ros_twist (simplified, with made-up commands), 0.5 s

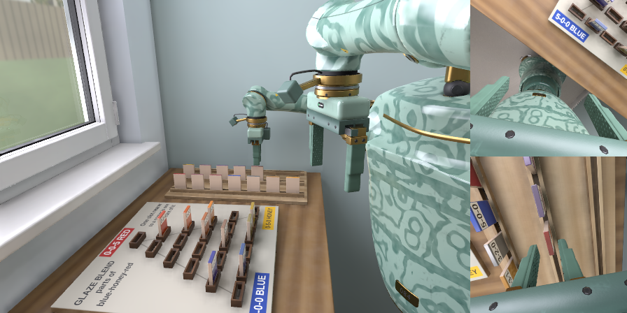R 251 -605 99, 1 0 -100, -46 -89 0, 28. L 328 -14 275, 0 0 -100, -7 -100 0, 110. Base. Camera 611 428 466, -25 -92 -31, -96 28 -4

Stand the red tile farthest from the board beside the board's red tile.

right_twist: {linear: {x: -0.001, y: -0.001, z: -0.047}, angular: {x: 0.00, y: 0.00, z: 0.00}}
right_gripper: {position: 0.028}
left_twist: {linear: {x: 0.000, y: 0.000, z: 0.000}, angular: {x: 0.00, y: 0.00, z: 0.00}}
left_gripper: {position: 0.110}
cmd_vel: {linear: {x: 0.000, y: 0.000}, angular: {z: 0.000}}
